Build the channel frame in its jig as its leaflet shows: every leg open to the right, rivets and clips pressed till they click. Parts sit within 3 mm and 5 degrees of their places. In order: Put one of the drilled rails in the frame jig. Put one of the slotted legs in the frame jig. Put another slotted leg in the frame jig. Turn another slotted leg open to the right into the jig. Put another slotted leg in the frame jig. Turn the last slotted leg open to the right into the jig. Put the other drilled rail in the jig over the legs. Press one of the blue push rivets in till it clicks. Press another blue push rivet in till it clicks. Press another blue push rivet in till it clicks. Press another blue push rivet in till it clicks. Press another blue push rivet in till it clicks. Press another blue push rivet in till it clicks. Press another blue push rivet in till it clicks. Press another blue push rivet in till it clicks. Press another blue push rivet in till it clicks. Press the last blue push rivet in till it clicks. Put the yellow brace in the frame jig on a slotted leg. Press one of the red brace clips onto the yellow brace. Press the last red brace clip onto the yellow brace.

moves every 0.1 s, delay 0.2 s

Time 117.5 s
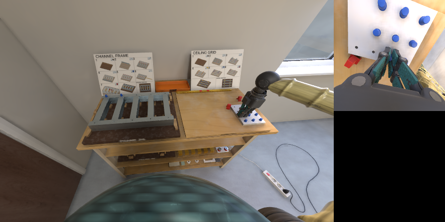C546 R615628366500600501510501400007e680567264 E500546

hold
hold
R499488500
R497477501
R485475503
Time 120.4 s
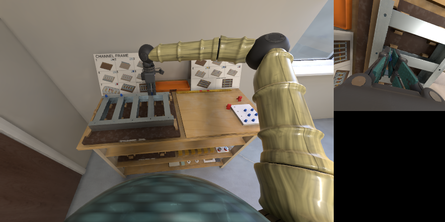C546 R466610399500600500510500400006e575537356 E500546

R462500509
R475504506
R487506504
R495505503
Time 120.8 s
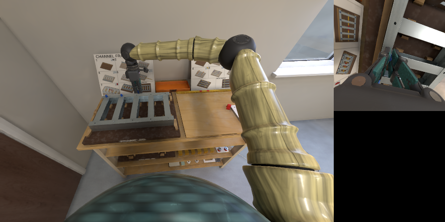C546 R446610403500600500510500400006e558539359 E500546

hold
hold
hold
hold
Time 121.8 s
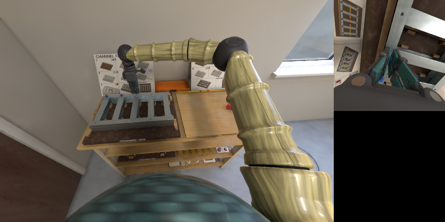C546 R445612404500600501510501400006e556539359 E500546

R500502500
R500504500500499500500
R500505500
R500506499
R499506499
R499505500
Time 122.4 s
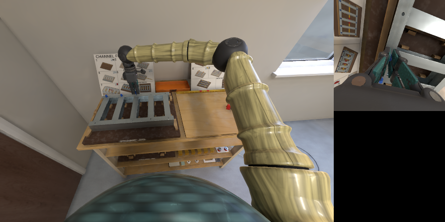C546 R445614404500600501511501401006e557541359 E500546

R500505500
R500505500
R500505500
R500506500
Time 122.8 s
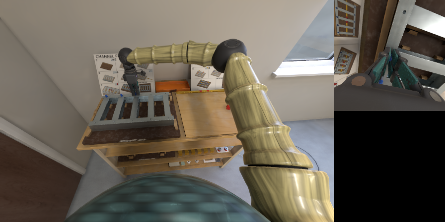C546 R445616404500600501511501401006e556542360 E500546

R500509500
R500511500
hold
R500508500
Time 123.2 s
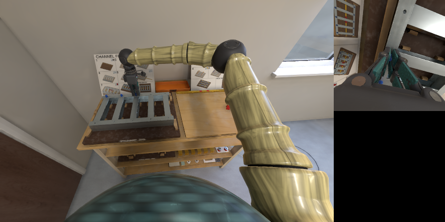C546 R444617404499600501511501401006e556542360 E500546

R500505500
R500503500
R500501500
hold
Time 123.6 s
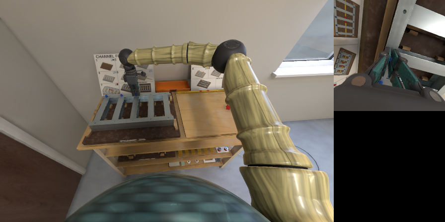C546 R444616404500600501511501401006e556542360 E500546

hold
R500500500500500500519
hold
hold
hold
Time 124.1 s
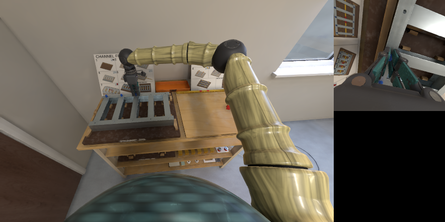C546 R445616404500600501510501401024e557542360 E500546

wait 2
R500497499
R501488499
R505480498
R520480494
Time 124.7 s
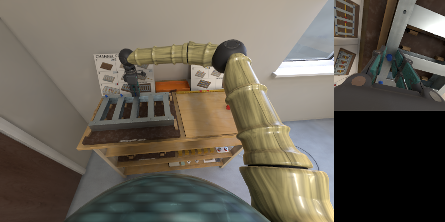C546 R445616403500600501511501401025e557541359 E500546

R537486490
R553492486
R562496483
R565498482
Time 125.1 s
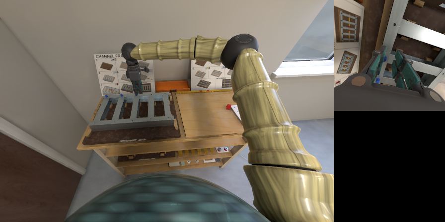C546 R456608400500600501511501401025e572535356 E500546

R566499481
R566500481e563501478
R566500482e561504475
R566500482e559504472
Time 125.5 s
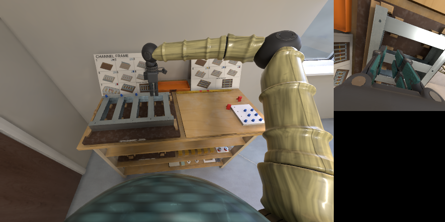C546 R484607392499600502511502401025e601534348 E500546

R567500481e559504468
R566500481e557506465
R566500481e554508462
R566501482e553510459
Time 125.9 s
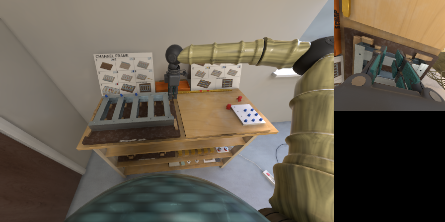C546 R513607384499600501511501401025e627536334 E500546

R566500482e551512456
R566500481e549515453
R566500481e546516450
R566500481e543517448
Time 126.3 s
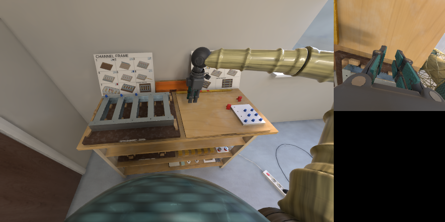C546 R542607377499600501511501401025e650541314 E500546

R566500481e539520447
R566500481e535522446
R566501482e531525446
R566501482500501499500
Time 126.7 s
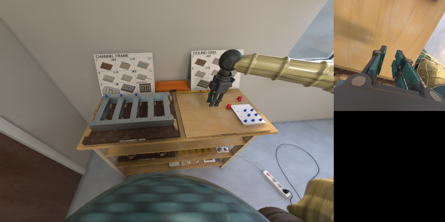C546 R571607369499600501511501401025e668550290 E500546

R565504481
R561510482
R555516485
R541523488
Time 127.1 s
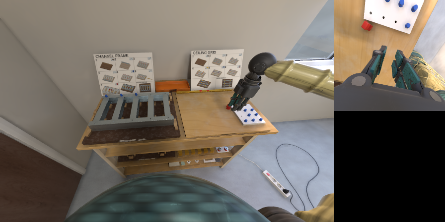C546 R599608361499600502510502400025e679562266 E500546

R527527492
R514525496
R505518499
R500509500
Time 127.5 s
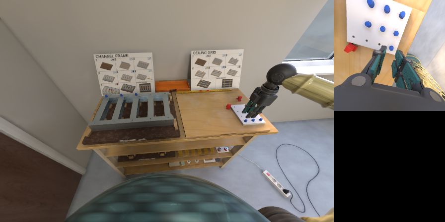C546 R615618356499600501510501400025e682570255 E500546

R499502500500500499500
hold
hold
hold
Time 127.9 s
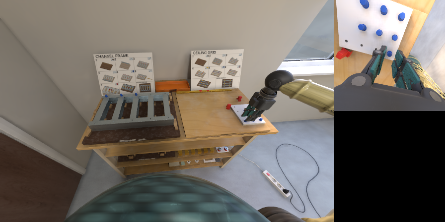C546 R616622356500600501510501400025e682570255 E500546

hold
hold
R498500499
hold
R499499500
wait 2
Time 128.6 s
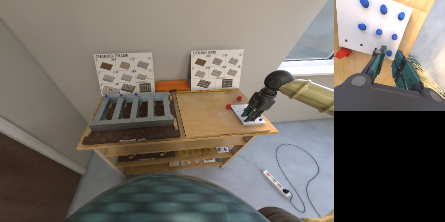C546 R616622356501600501510501400025e682570255 E500546

R499504500
R499511500
R500514500
R500513500
R499509499
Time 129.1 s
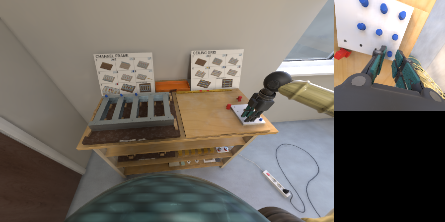C546 R616625356501600501510501400025e682570255 E500546

R499504499
hold
R500499500500500500475
hold
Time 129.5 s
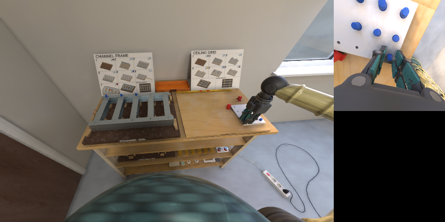C546 R616628356500600501510501400025e682571255 E500546

hold
R499500500
hold
hold
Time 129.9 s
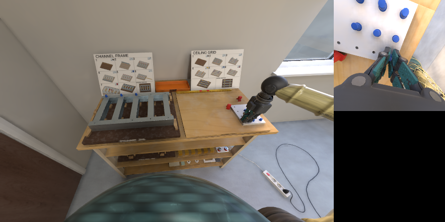C546 R616628356500600501510501400007e682571255 E500546

R499499500
hold
hold
R499498500
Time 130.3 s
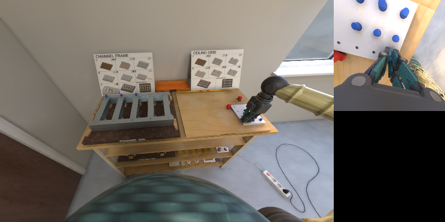C546 R616628356500600501510501400007e682571255 E500546

R499489500
R498479500
R489477503
R478482507
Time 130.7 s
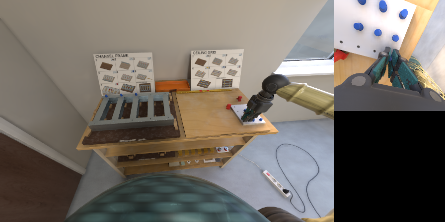C546 R616623356500600501510501400006e682570255 E500546

R462487514
R449490518e487479546
R442493520
R439495520
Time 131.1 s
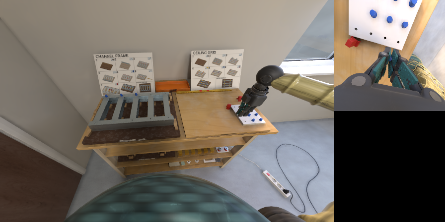C546 R600617362501600501510501400006e678562269 E500546

R439496521
R438496521
R438496521e468482553
R438496521
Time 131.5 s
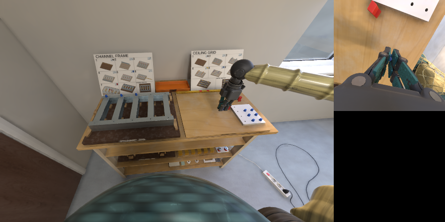C546 R574616371501600500510500400006e666551294 E500546

R439496521
R439495522
R439495521
R438496521e454490543
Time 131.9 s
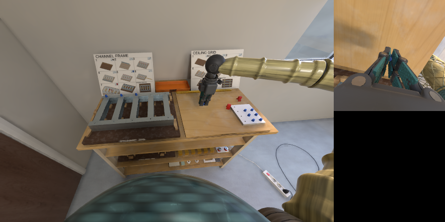C546 R547614380501600500510500400006e649543316 E500546

R438496521e452493541
R439496522e450493538
R439495522e448494535
R439495521
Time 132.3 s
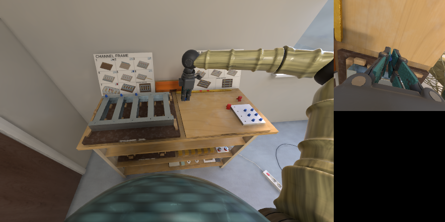C546 R520612389501600500510500400006e627539335 E500546

R439496521
R439496522
R441496521
R446496519
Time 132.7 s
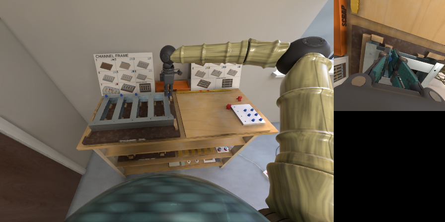C546 R493610398501600500510500400006e602536348 E500546

R455498516
R465500513
R477504509
R487506506
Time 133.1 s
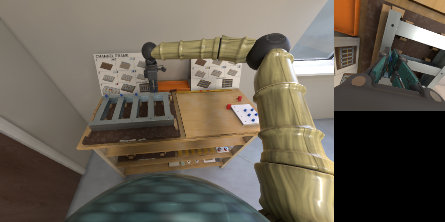C546 R473609405501600500510500400006e582536355 E500546

R495505503
hold
hold
hold
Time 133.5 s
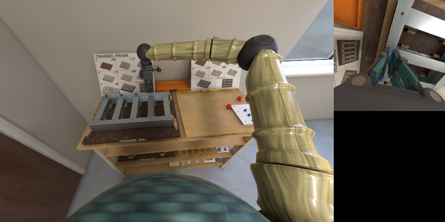C546 R469611406500600501510501400006e578538356 E500546

hold
hold
R501499500
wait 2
R500500500
hold
R500501500
R500503500
R500504500
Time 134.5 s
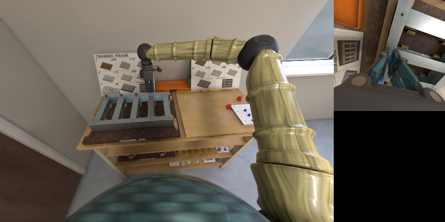C546 R469611406500600501510501400006e579538356 E500546

R499505499499499501500
R499506499
R500506500
R500505500
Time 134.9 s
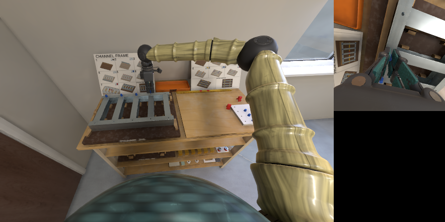C546 R469613406499600500511500401006e579539356 E500546

R500505499
R500506499
R500506500
R499506500
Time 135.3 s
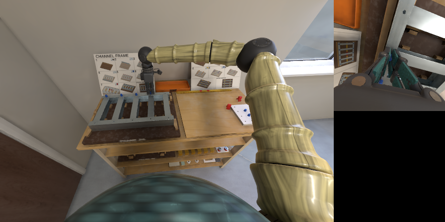C546 R469616406499600500511500401006e579540357 E500546

R499508500
R499511500
R499511500
R499509500
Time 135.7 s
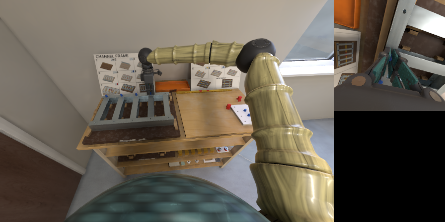C546 R469616406499600500511500401006e579540357 E500546

R499506500
R499504500e501505501
R499502500e501504501
R499501500e500502501
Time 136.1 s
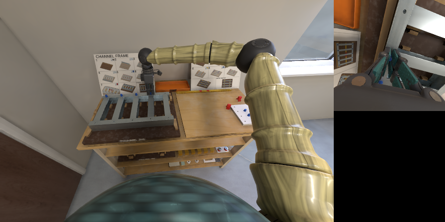C546 R469616406500600500511500401006e579541357 E500546

hold
hold
R500500500500500500500
hold
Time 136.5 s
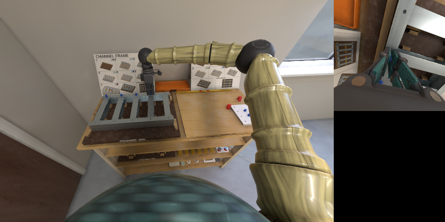C546 R469616406500600500510500401006e579541357 E500546

hold
hold
R499500500500500500518
hold
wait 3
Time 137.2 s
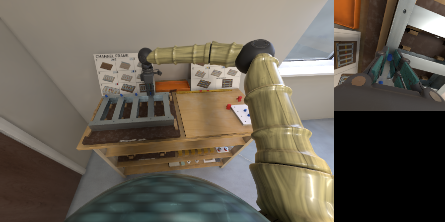C546 R469616406500600500510500401024e579541357 E500546

hold
hold
R501493499
R502483499
R513479497
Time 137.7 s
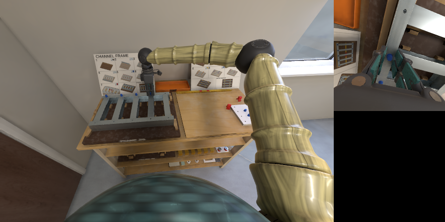C546 R469615406500600500510500401024e579540357 E500546

R529484494
R547490492
R559494490
R564497488
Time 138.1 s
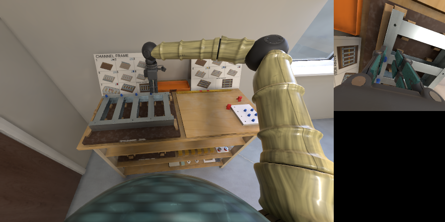C546 R481608404500600500510500401024e591536352 E500546

R565499488
R565500488e557507473
R565500488
R566500488
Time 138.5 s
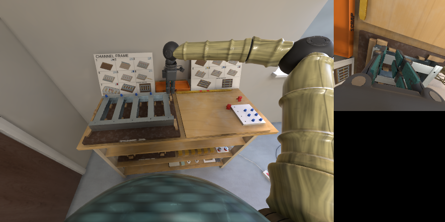C546 R510607399499600501510501401024e616537341 E500546

R566499488
R565500487
R565500488
R566500488e544513459
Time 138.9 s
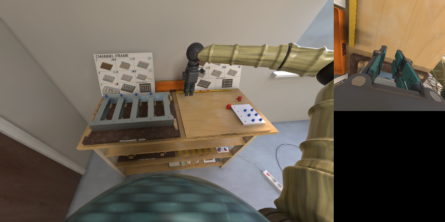C546 R539607394499600501510501401024e639540325 E500546

R566500488500500499500e541515458
R566500488e538515457
R565499488e534515457
R565499488
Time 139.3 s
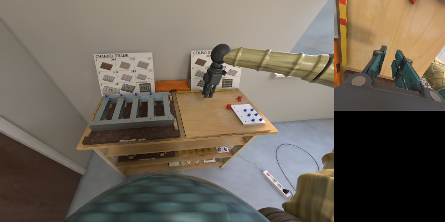C546 R568607388499600501510501401024e657546306 E500546

R566500488
R565501488
R565503488
R562507489500501499500
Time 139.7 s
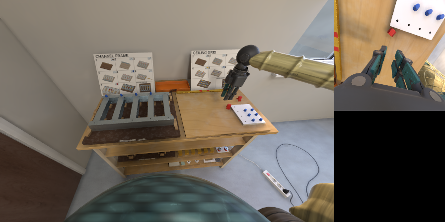C546 R596607383499600501510501401024e670553287 E500546

R558513490
R546521492
R532526495
R517525497
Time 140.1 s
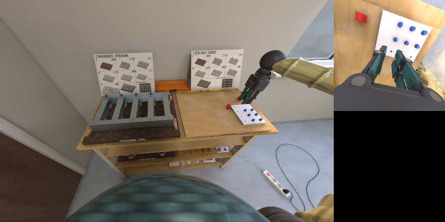C546 R621613379499600501510501400024e677561272 E500546

R506520498
R501511499
R500504500
hold
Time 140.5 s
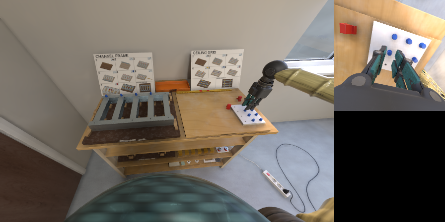C546 R626622378500600501510501400024e678564269 E500546

hold
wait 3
R498499500
hold
hold
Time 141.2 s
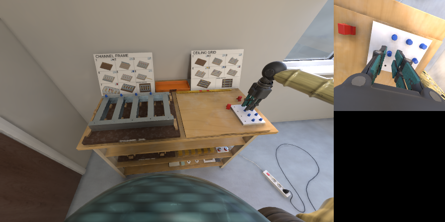C546 R626622378500600501510501400024e678564269 E500546

hold
R499506499
R499513499
R500515500
R500512500
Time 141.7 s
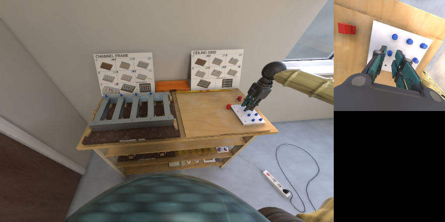C546 R626624378500600501510501400024e679564269 E500546

R499506500
hold
R499500500
R499500500500499500475
